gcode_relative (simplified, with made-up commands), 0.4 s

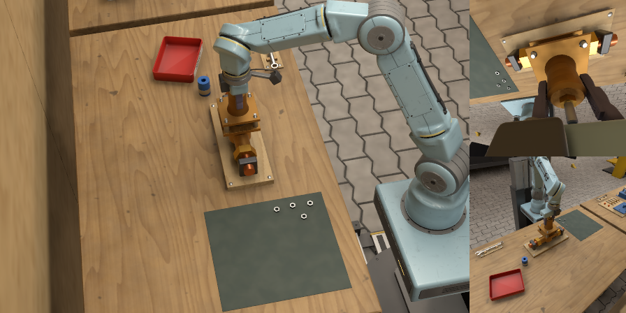R 520 -228 183, -1 0 -100, 0 -100 0, 46. Base. Camera 693 1013 1480, -8 -64 -77, -98 18 -5

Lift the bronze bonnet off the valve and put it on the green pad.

G91 G1 X0.3 Y0.2 Z60.9 A0.0 B0.0 C0.0 S35.8
